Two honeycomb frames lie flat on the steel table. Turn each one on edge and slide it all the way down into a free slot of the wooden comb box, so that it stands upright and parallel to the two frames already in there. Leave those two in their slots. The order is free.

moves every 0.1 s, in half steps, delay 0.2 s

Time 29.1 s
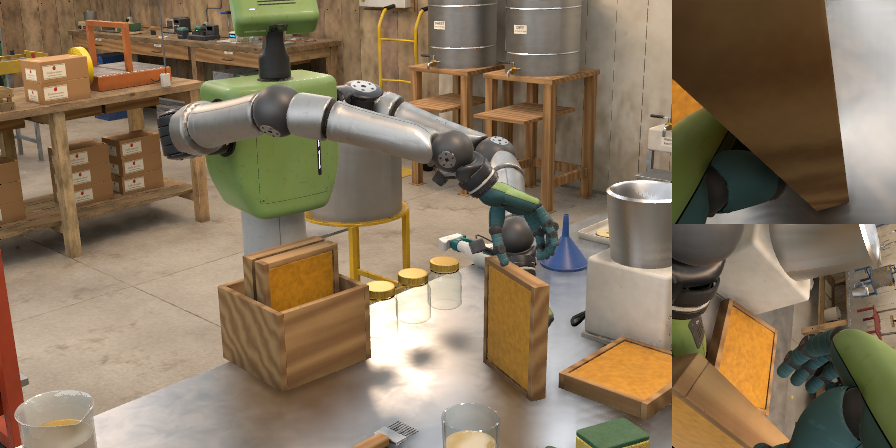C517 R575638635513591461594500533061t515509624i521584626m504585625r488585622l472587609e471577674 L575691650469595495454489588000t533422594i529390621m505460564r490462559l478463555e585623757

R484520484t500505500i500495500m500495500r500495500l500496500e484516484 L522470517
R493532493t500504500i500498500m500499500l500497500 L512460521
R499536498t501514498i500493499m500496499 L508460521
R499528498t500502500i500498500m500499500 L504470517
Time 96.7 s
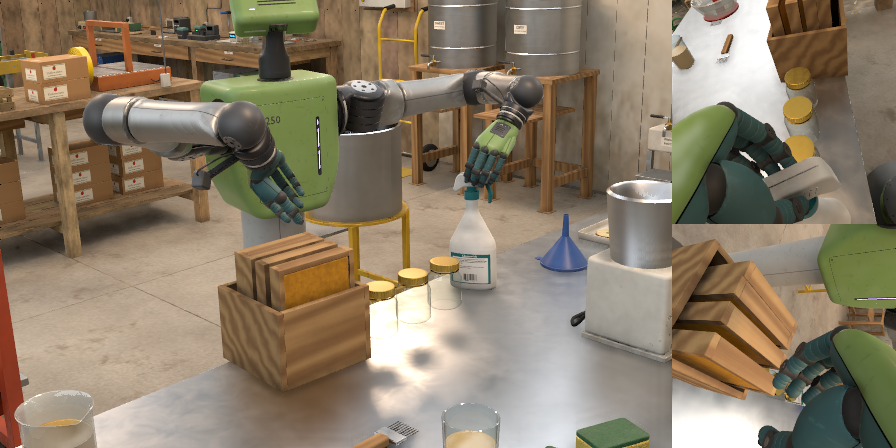C517 R476615631557582511465512593033t515523624i521571626m504571626r488572622l472574609e398574657 L572632749467593516546501589020t516473625i521438625m504439625r488440622l473442610e587597843

L498504501t500502500i501498500m500497500r500497500l500497500
Lt500505499i500493500m500494500r500491500l500492500
L503498500t499509500i499487500m500489500r500487500l500484500
L504480499t499510500i499485500m500487500r500487500
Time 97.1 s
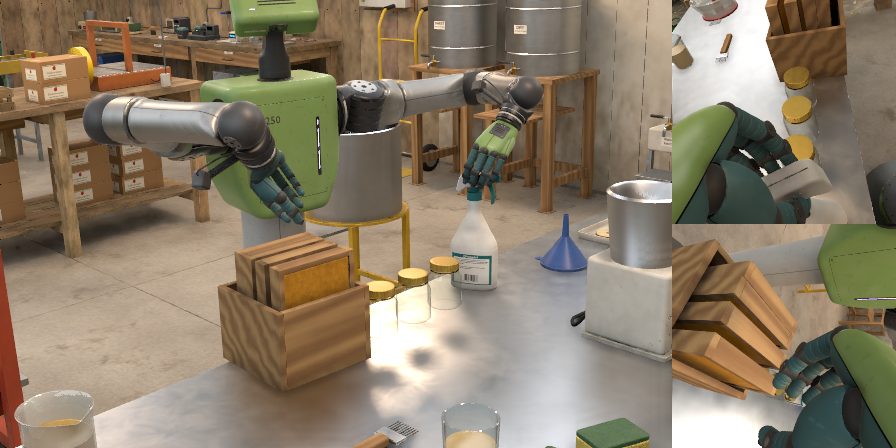C517 R476615631557582511465512593033t515523624i521571626m504571626r488572622l472574609e398574657 L572632749467593516546501589025t516475625i523434626m504435625r488437622l473439609e587597843

L505460497t499506500i499492500m500491500r500491500l500488500
L507446495l500493500
L510440497i500501500
L526444506499500498500i500501500
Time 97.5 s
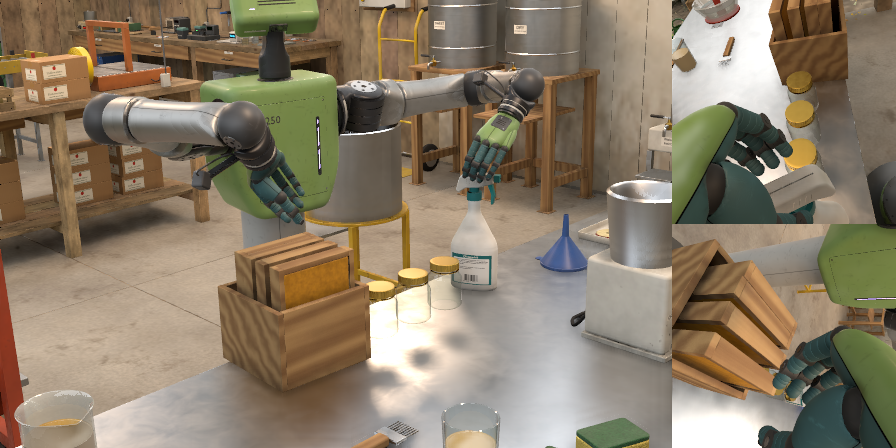C517 R476615631557582511465512593033t515523624i521571626m504571626r488572622l472574609e398574657 L572626749467593516546501589048t515485625i521420626m504422625r488422622l473422610e588597843

L544454517499500496500
L566474531498500494500
L581496541497500492500
L586512544496500491500
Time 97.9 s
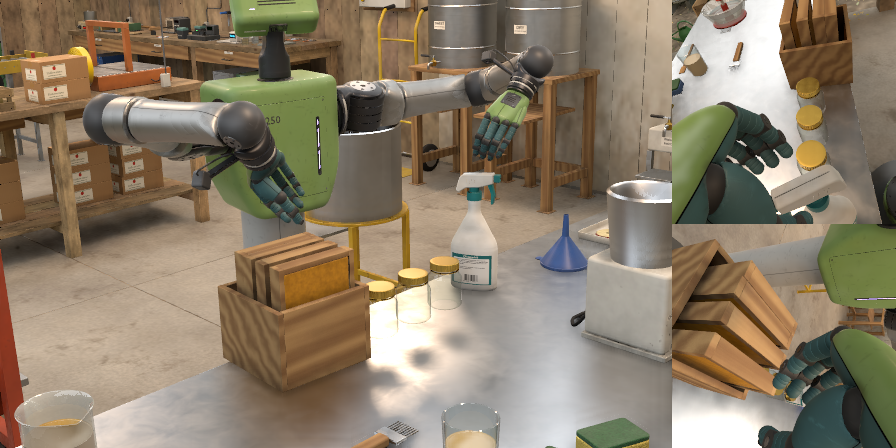C517 R476615631557582511465512593033t515523624i521571626m504571626r488572622l472574609e398574657 L580615751469594516546500589048t515485624i521421626m504422625r488421622l473419610e589597840

L586522544496502491500
L581534545496502491500
L577544546496500491500
L570550543497500492500
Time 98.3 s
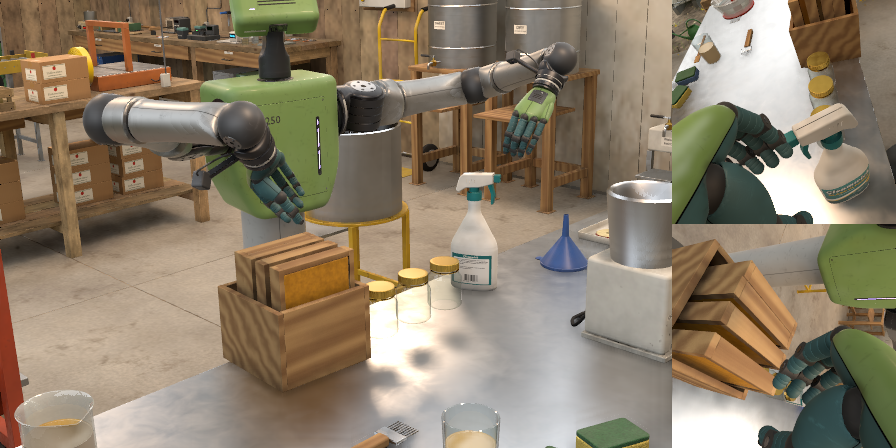C517 R476615631557581511465512593033t515523624i521571626m504571626r488572622l472574609e398574657 L599619761475596513547501588048t515485624i521421626m504422625r488421622l473419610e587596844

L569556542497500492500
L568560540497500492500
L565560542497500492500
L566562541497500492500
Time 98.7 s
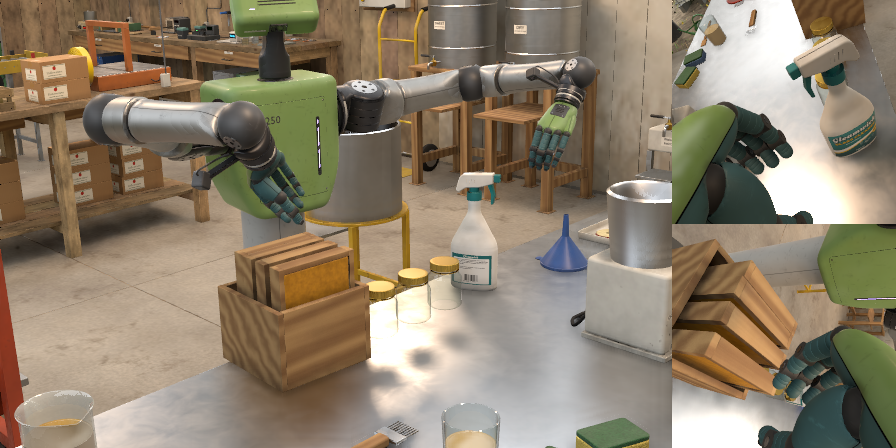C517 R476615631557582511465512593033t515523624i521571626m504571626r488572622l472574609e398574657 L614630771480598510547500588048t515485624i521421626m504422625r488421622l473419610e585595848

L565564540497500492500
L556566534497500492500
L541564527498500494500
L523554515
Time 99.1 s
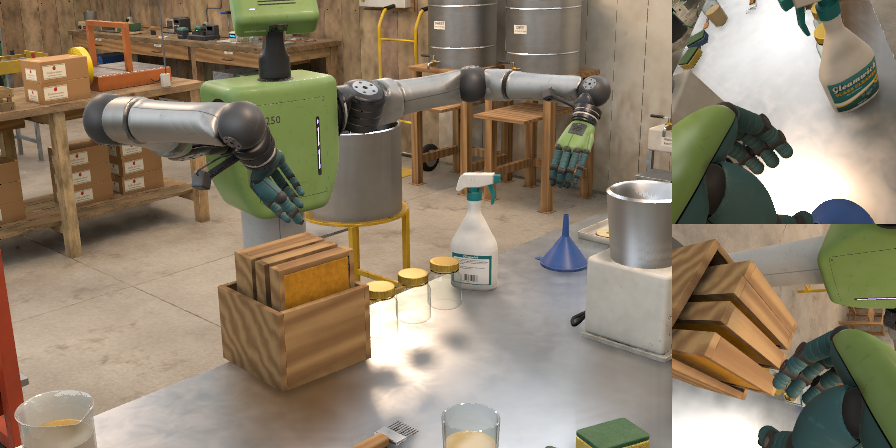C517 R476615631557582511465512593033t515523624i521571626m504571626r488572622l472574609e398574657 L628644779485599508547500588048t515485624i521421626m504422625r488421622l473419610e585595847

L508540504
L500522500
hold
hold
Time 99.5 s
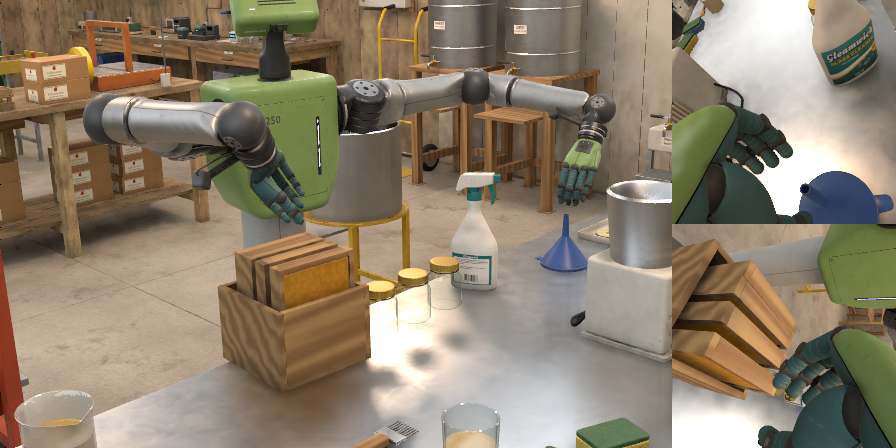C517 R476615631557582511465512593033t515523624i521571626m504571626r488572622l472574609e398574657 L633654782487599507547500588048t515485624i521421626m504422625r488421622l473419610e586596845

L500500500
L499502498t500497500i500503500m500503500r500503500
L497514495t500495500i500506500m500505500r500506500l500506499
L491526491t500495500m500505500l500508499
L491534491t500495500i500505500m500505500r500505500l500503500
L494536495499498498500t500496500i500503500l500503500
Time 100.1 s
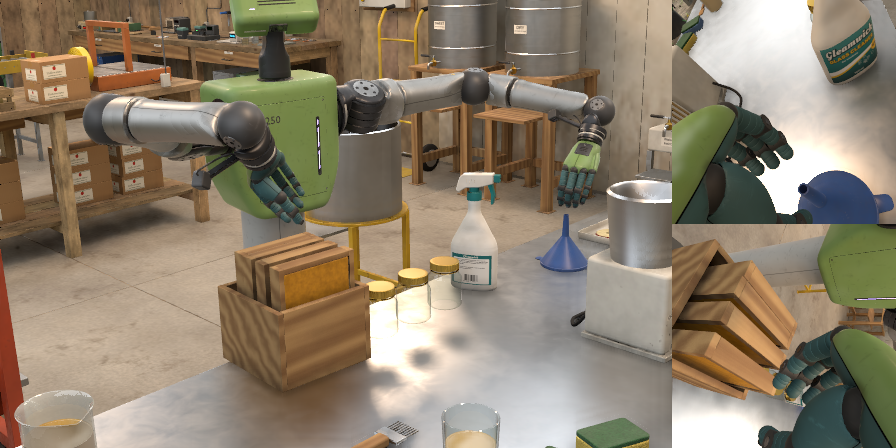C517 R476615631557582511465512593033t515523624i521571626m504571626r488572622l472574609e398574657 L632656782487599507547500588043t515483624i521424626m504424625r488424622l473421610e586596845

L498536497t501492499i500505499m500502499
L499532498500500500500t500499500i500501500m500501500l500502500
L500528497
L500526500t499502500
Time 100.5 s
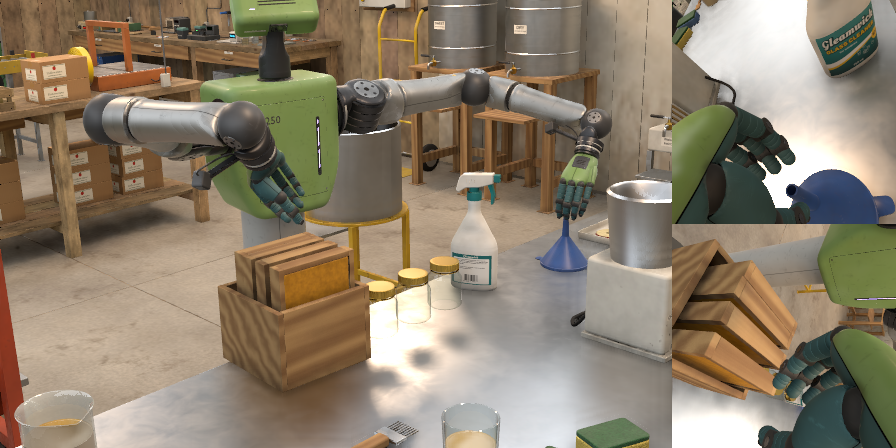C517 R476615631557582511465512593033t515523624i521571626m504571626r488572622l472574609e398574657 L631663781488599507546500589032t515477624i521430625m504429625r488429622l473427609e587597845

L500516500
L500506500
hold
hold
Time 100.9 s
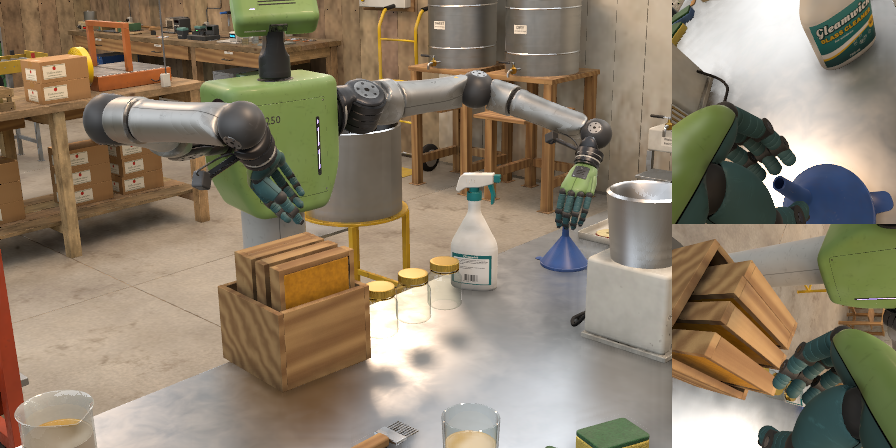C517 R476615631557582511465512593033t515523624i521571626m504571626r488572622l472574609e398574657 L631669781487599507547500588032t515477624i521430626m504430625r488429622l473427609e587598844

Lt500498500i500504500m500503500r500504500l500503500
Lt500496500i500506500m500505500r500506500l500505500
Li500506500m500505500r500506500l500505500
Lt500496501i500506500m500505500r500506500l500505500
Li500506500m500505500r500506500l500505500
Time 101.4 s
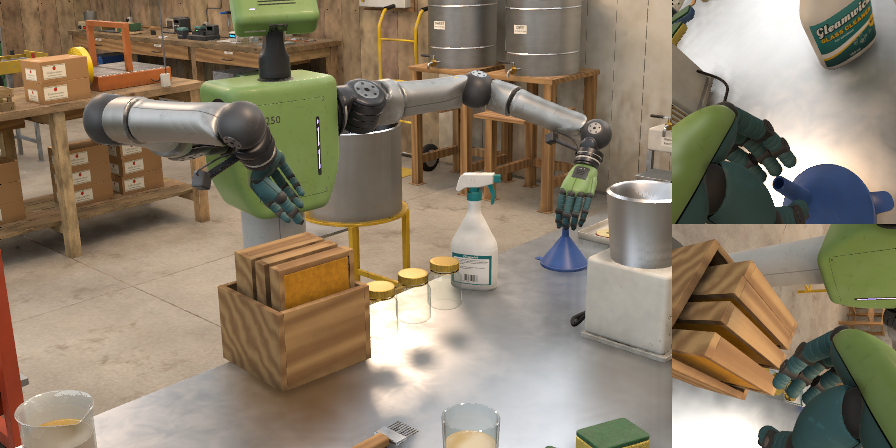C517 R476615631557582511465512593033t515523624i521571626m504571626r488572622l472574609e398574657 L631669781487599507547500588027t515475624i521433626m504432625r488432622l472430609e587598844

Lt500496500i500506500m500505500r500506500l500505500
Lt500494500i500506500m500505500r500506499l500505500
Lt500494500i500506500m500505500r500506499l500505500
Lt500494500i500507500m500505500r500506500l500506500
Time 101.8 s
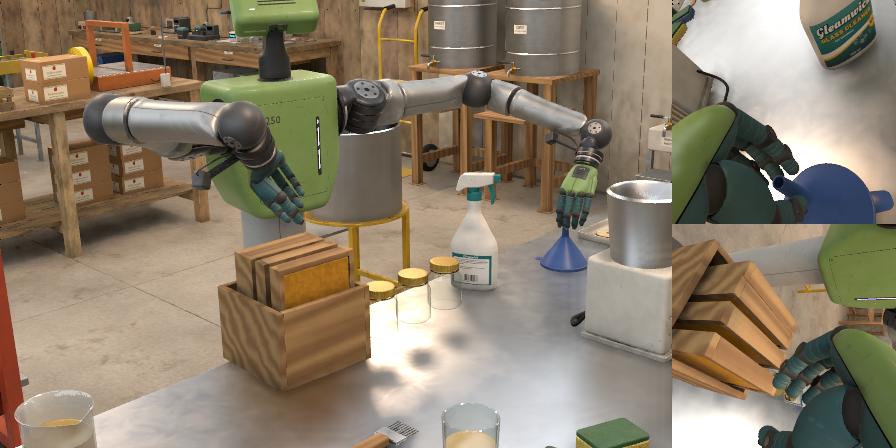C517 R476615631557582511465512593033t515523624i521571626m504571626r488572622l472574609e398574657 L631669781487599507547500589016t515471625i521441626m504439625r488440622l472436609e587598844

Lt500500499i500501499l500506500
Lt500493498i499504498m500501499r500504500l500507500
Lt501488496i499505497m500502498
Lt501484495i499507497
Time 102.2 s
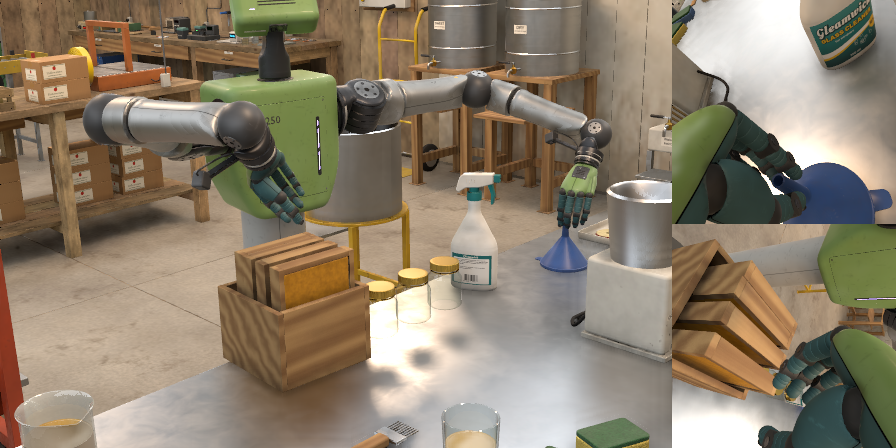C517 R476615631557582511465512593033t515523624i521571626m504571626r488572622l472574609e398574657 L631668781487599507547500589010t515469625i522445627m504443626r488447622l472443609e587598844

Lt501486496m500503498
Lt501488497m501505498
hold
hold
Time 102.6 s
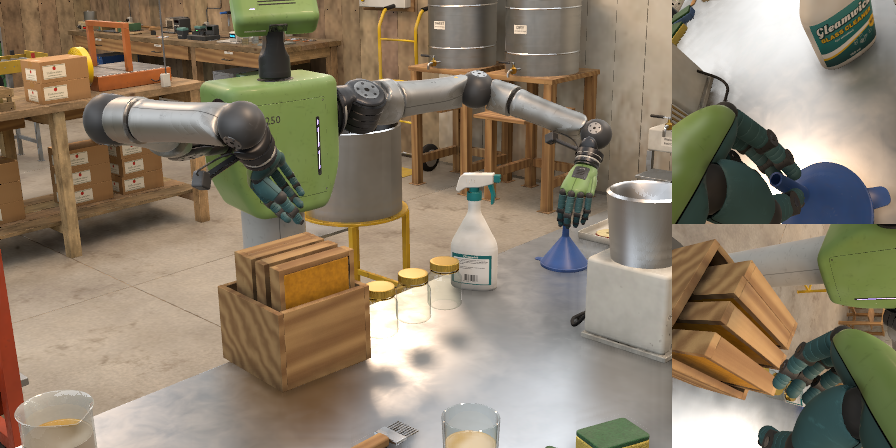C517 R476615631557582511465512593033t515523624i521571626m504571626r488572622l472574609e398574657 L631669781487599507547500589008t515466624i521445626m504441626r488449621l472448609e587598844

L493488497
L485478493
L470484485500504500500
L455494478500506500500
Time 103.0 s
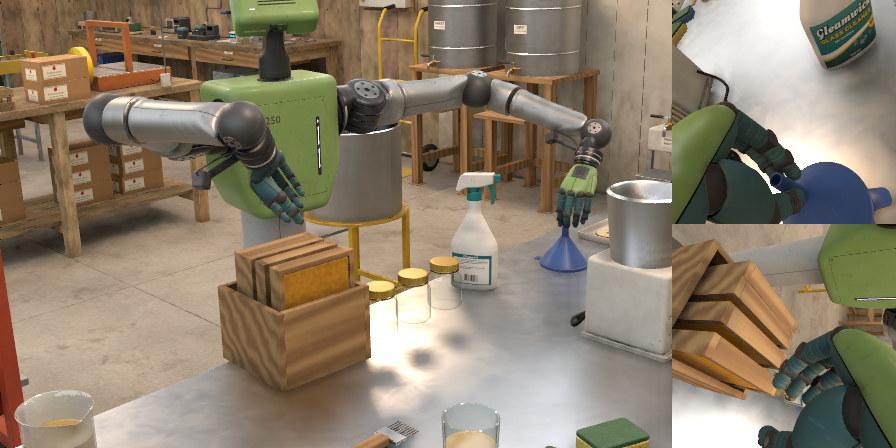C517 R476615631557582511465512593033t515523624i521571626m504571626r488572622l472574609e398574657 L630668780487599507547500589008t515466625i521445625m504441626r488449621l472448609e587598844

L449498477500506500500t501490497i500506498m500505498
L452500478500504500500t500492498i500505499
L464506484
L476512487498502501500
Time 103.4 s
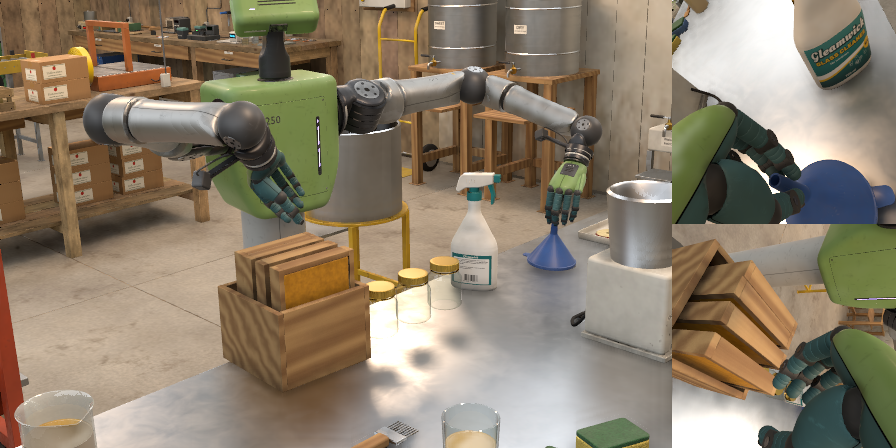C517 R476615631557582511465512593033t515523624i521571626m504571626r488572622l472574609e398574657 L622665776488599507550500587008t515466625i521445625m504441626r488449621l472448609e585595847

L488514494
L495514496
hold
Lt501490497i499505498
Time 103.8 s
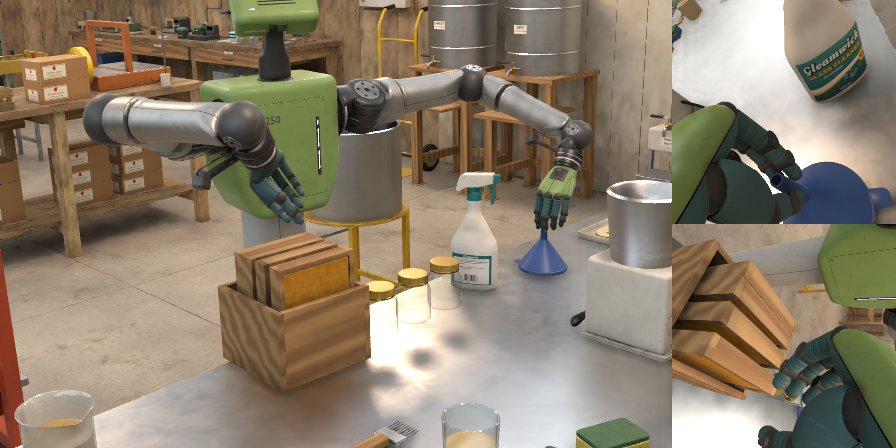C517 R476615631557582511465512593033t515523624i521571626m504571626r488572622l472574609e398574657 L616668773488599507551500586008t515466625i522445626m504442626r488449621l472448609e585595848

hold
hold
Lt500495499i500503499m500502499
L500502500t500501500i500501500m500501500
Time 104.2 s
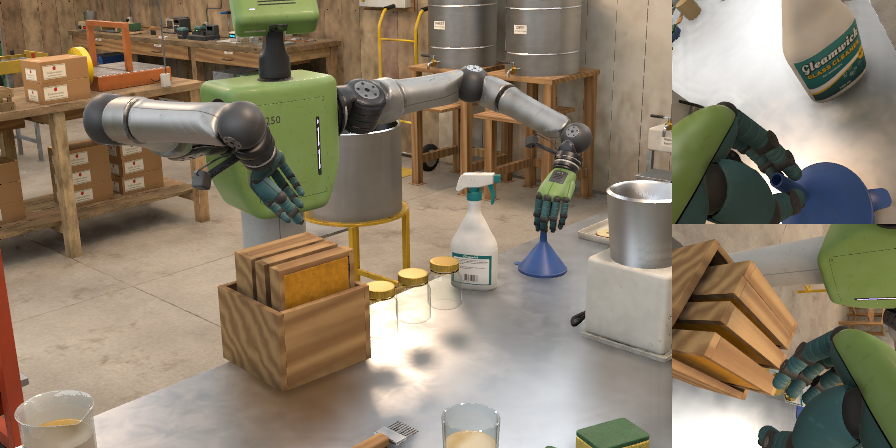C517 R476615631557582511465512593033t515523624i521571626m504571626r488572622l472574609e398574657 L616669773488599507551500586008t515466625i521445626m504442626r488449621l472448609e585595847

Li500499500m500499500r500499500l500499500
Lt500502500i500498500m500498500r500498500l500498500
Lt500502500i500498500m500497500r500497500l500497500
Lt500503500i500497500m500497500r500496500l500496500
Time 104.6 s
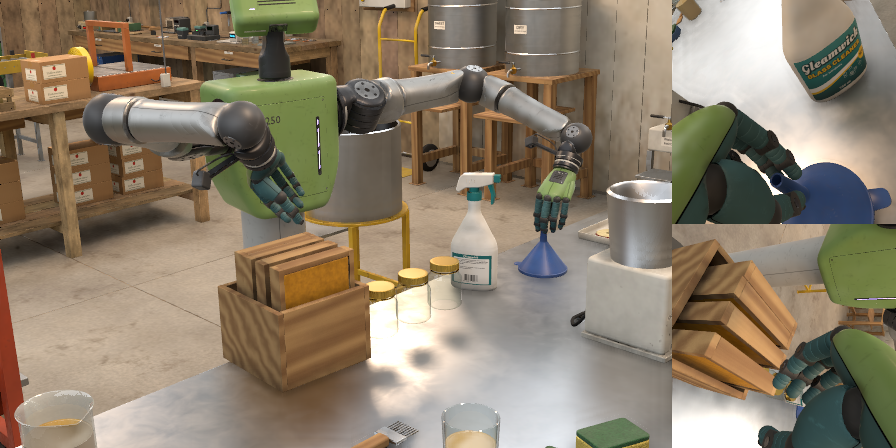C517 R476615631557582511465512593033t515523624i521571626m504571626r488572622l472574609e398574657 L616669773488599507551500586010t515468625i522444626m504441626r488449621l472448609e585595847

Lt500507500i500489500m500492500r500489500l500490500
Lt500511499i500485499m500488499r500485500l500484500
Lt500514499i500482499m500486499r500482500l500480500
Lt500516500i499483500m500484500r500481500l499481501
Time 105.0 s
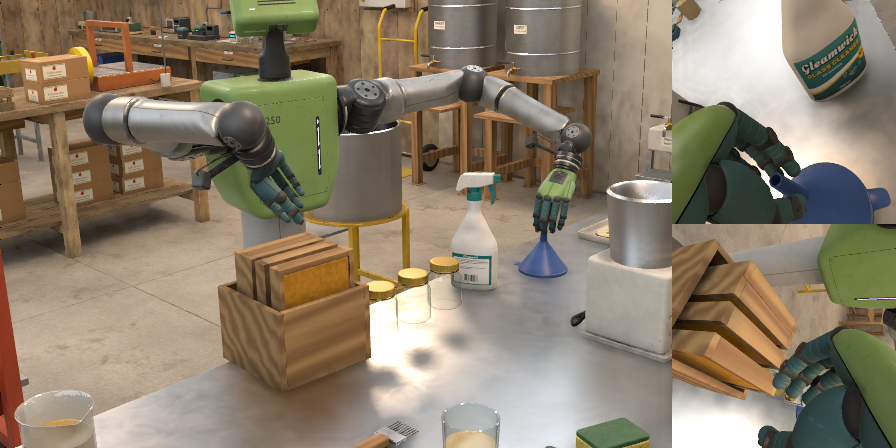C517 R476615631557582511465512593033t515523624i521571626m504571626r488572622l472574609e398574657 L616669773488599507551500586019t515472625i522440626m504436626r488443621l472442609e585595847

Li499487500l500484500
Lm500493500r500489500l501491499
Li500498500l501496499
hold
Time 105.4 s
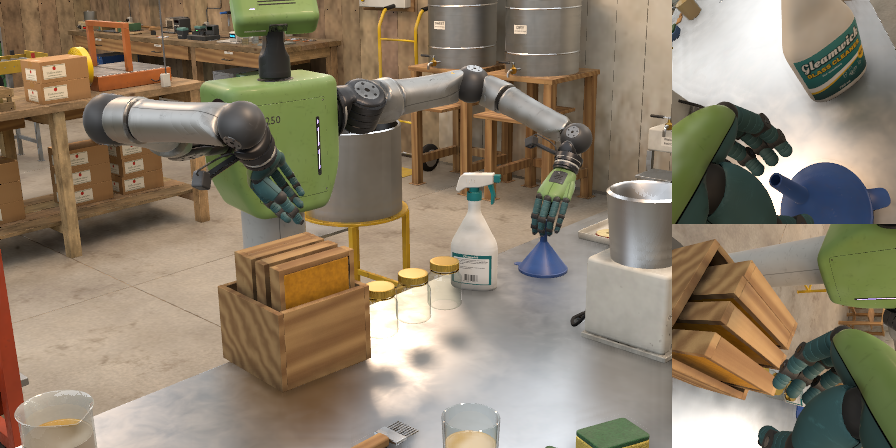C517 R476615631557582511465512593033t515523624i521571626m504571626r488572622l472574609e398574657 L616669773488599507551500586056t515489625i521418626m504418625r488421621l471418610e585595847

hold
hold
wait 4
L500488500
L500470500
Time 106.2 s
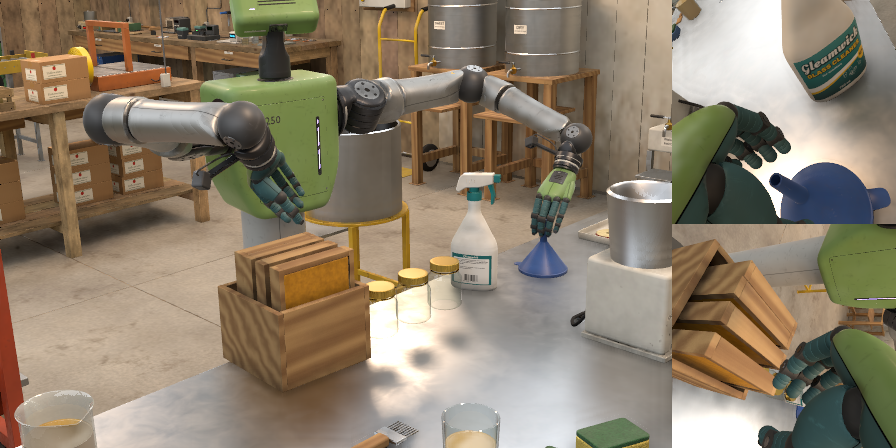C517 R476615631557582511465512593033t515523624i521571626m504571626r488572622l472574609e398574657 L616669773488599507551500586060t515491625i521416626m504416625r487415622l472414609e585595847

L500452503e493500510
L502440506
L510430515
L516428530
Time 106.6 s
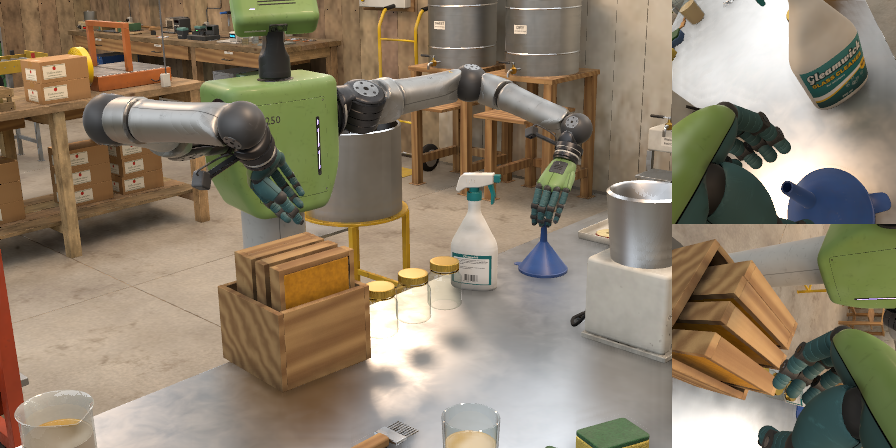C517 R476615631557582511465512593033t515523624i521571626m504571626r488572622l472574609e398574657 L616661773488599507551500586060t515491625i521416626m504416625r487415622l472414609e584595849

L523428540
L526432543
L524442537
L517456527
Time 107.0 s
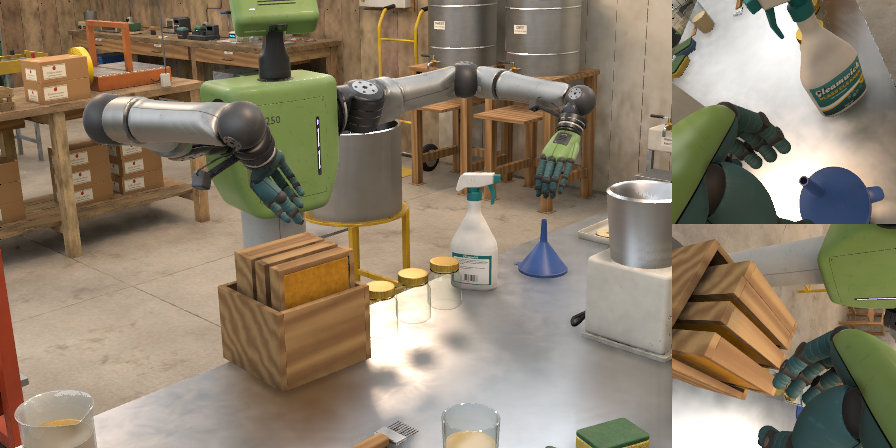C517 R476615631557582511465512593033t515523624i521571626m504571626r488572622l472574609e398574657 L620646780488599507551500586060t515491625i521416626m504416625r487415622l472414609e581593852

L510472517
hold
hold
hold
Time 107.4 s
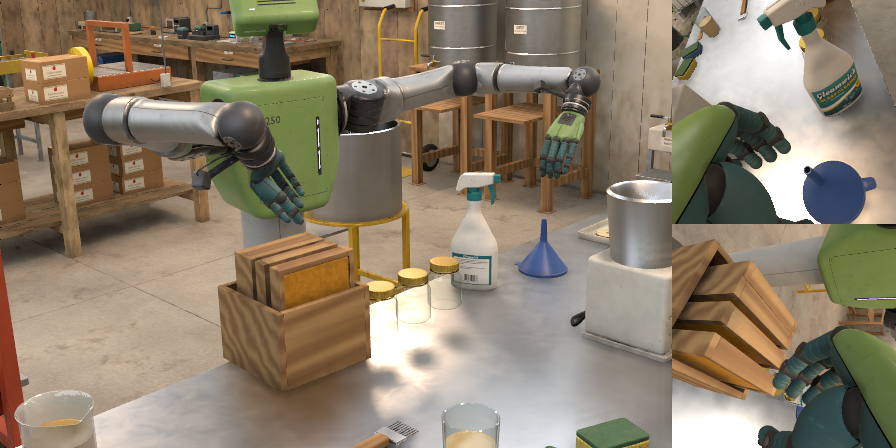C517 R476615631557582511465512593033t515523624i521571626m504571626r488572622l472574609e398574657 L623637785488599507551501586060t515491625i521416626m504416625r487415622l472414609e581592853

L500500500
hold
hold
hold
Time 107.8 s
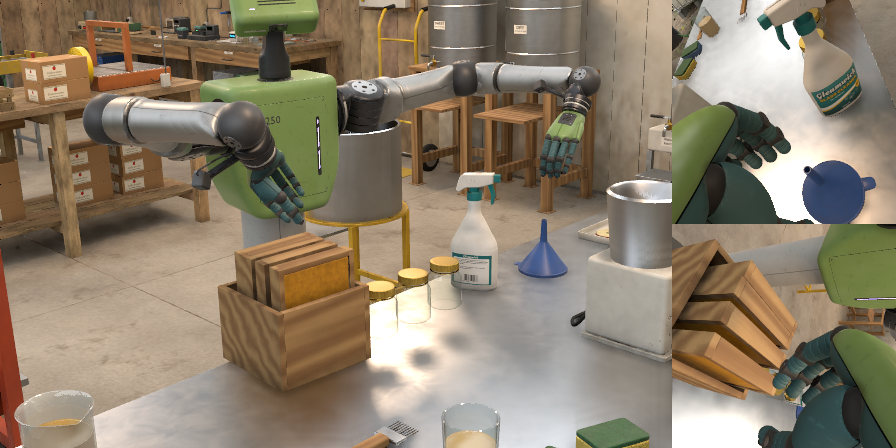C517 R476615631557582511465512593033t515523624i521571626m504571626r488572622l472574609e398574657 L623637785488599507551500586060t515491625i521416626m504416625r487415622l472414609e581592853

hold
hold
hold
